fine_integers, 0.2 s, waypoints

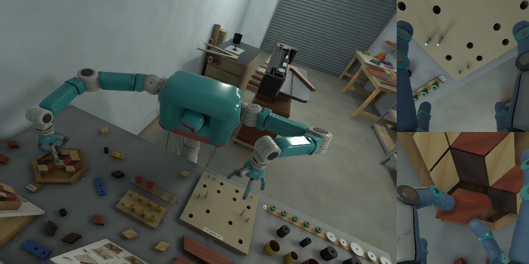R 442 -600 66, 0 -1 -100, 78 -62 0, 27, tips 0 -21 112, 79 0 120, 0 19 112, -80 0 120. L 389 308 238, 0 0 -100, 0 -100 0, 126, tips 0 73 123, 73 0 123, 0 -73 123, -73 0 123. Base. Camera 923 103 893, -75 -6 -66, -25 95 19
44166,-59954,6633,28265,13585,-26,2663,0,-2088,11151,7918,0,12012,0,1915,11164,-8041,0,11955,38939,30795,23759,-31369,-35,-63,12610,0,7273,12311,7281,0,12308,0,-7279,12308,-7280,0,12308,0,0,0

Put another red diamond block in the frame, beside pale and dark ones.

44292,-59918,6303,28140,13733,10,1165,0,-942,10403,7624,0,12130,0,163,9965,-7676,0,12137,38930,30784,23822,-31419,-16,10,12610,0,7274,12311,7282,0,12307,0,-7281,12308,-7281,0,12308,4,-2,2
